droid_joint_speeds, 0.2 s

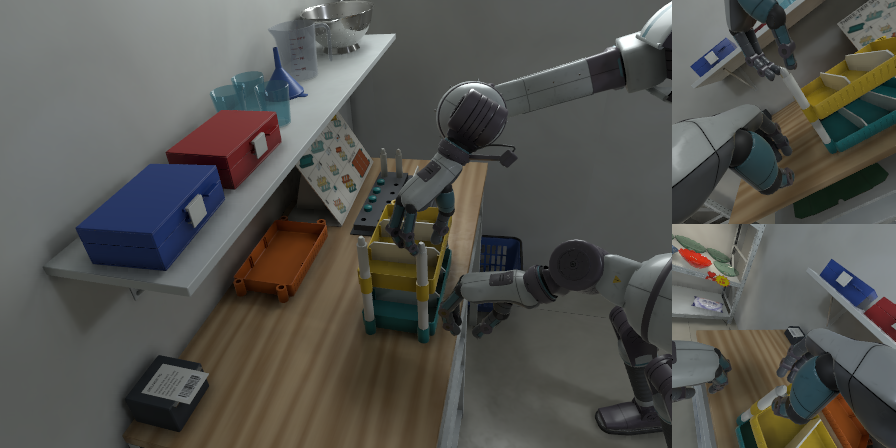R joints 98 16 -66 102 42 -89 53, 742 151 280, 6 0 -100, 94 34 5, 35, tips 21 30 153, 34 84 154, 9 86 154. L joints 77 72 -65 125 35 -44 50, 678 267 152, 27 -8 -96, -91 30 -28, 21, tips 21 -38 153, 33 -78 154, 9 -79 155. Torso joints 451. Base. Camera 870 963 883, 4 -83 -55, -99 3 -12

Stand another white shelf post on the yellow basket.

[0.06, 0.16, 0.10, 0.10, 0.16, -0.01, -0.11, 0.71, 0.000, 0.000, 0.000, 0.000, 0.000, 0.000, 0.000, -0.008, 0.001, -0.01, -0.01, -0.01, 0.00, -0.01, -0.01, 0.01, 0.82, 0.000, 0.000, 0.000, 0.000, 0.000, 0.000, 0.000, 0.000, 0.000, 0.005, 0.000, 0.000, 0.00]
